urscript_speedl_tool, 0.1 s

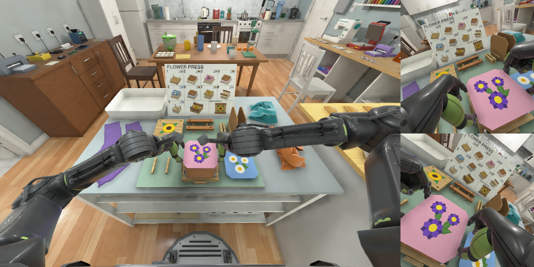R 73 438 314, -11 99 0, -1 0 100, 36, tips 15 11 125, 15 82 125, 6 43 74, -10 40 66, -21 39 60. L -72 436 314, 37 93 1, 0 1 -100, 36, tips 15 -12 124, 15 -82 125, 6 -44 74, -10 -40 66, -22 -40 60. Base. Head 0 46. Camera 1341, 0 72 70, 100 0 0

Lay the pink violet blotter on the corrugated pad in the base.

speedl(in_tool([-0.007, 0.003, 0.040, 0.03, -0.07, 0.01]), a=5) # right
rq_move(159) # right
set_thumb([0.000, 0.000, 0.000]) # right
set_index([0.000, 0.000, 0.000]) # right
set_middle([0.000, 0.000, 0.000]) # right
set_ring([0.000, 0.000, 0.000]) # right
set_little([0.000, 0.000, 0.000]) # right
speedl(in_tool([-0.021, -0.003, 0.028, 0.00, 0.00, 0.00]), a=5) # left
rq_move(161) # left
set_thumb([0.008, -0.010, 0.007]) # left
set_index([0.000, 0.000, 0.000]) # left
set_middle([0.000, 0.000, 0.000]) # left
set_ring([0.000, 0.000, 0.000]) # left
set_little([0.000, 0.000, 0.000]) # left
set_base([0.000, 0.000, 0.00])
set_head([0.00, 0.00])
